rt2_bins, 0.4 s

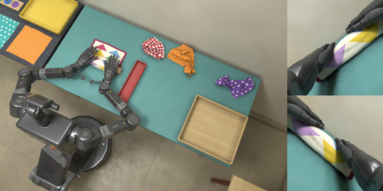R 597 -82 -6, 51 11 -86, 84 18 52, 29, tips 56 104 74, 26 144 97, 4 153 102, -18 145 97, -40 124 84. L 597 82 -7, 51 -11 -86, -84 18 -52, 29, tips 57 -104 74, 27 -143 97, 4 -153 102, -18 -145 98, -39 -121 88. Base. Camera 75 -577 1626, 26 11 -96, 42 -91 1

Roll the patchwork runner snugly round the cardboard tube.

0 117 129 127 128 128 128 176 128 128 128 128 128 128 128 128 128 128 128 128 128 128 128 117 128 128 128 128 128 175 128 129 129 128 128 128 128 128 128 128 128 128 128 128 128 128 128 128
